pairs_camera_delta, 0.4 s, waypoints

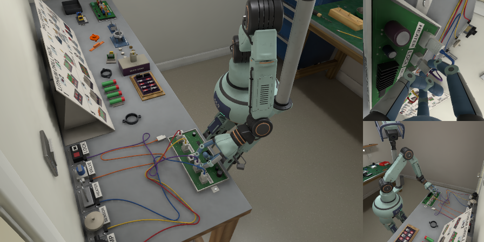R 69 152 1030, -79 57 24, -53 -43 -73, 27, tips 0 29 102, 17 9 149, -16 8 149. Base. Camera 901, 3 -69 -73

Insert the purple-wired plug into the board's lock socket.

position x=+0 y=+6 z=+7 rotation rx=+0.2 ry=+0.2 rz=-0.1 grip=-15 thumb thumb_x=+0 thumb_y=+0 thumb_z=-1 index index_x=-11 index_y=-5 index_z=-5 middle middle_x=+12 middle_y=-4 middle_z=-4 | base forward=+0 left=+0 turn_left=+0.0
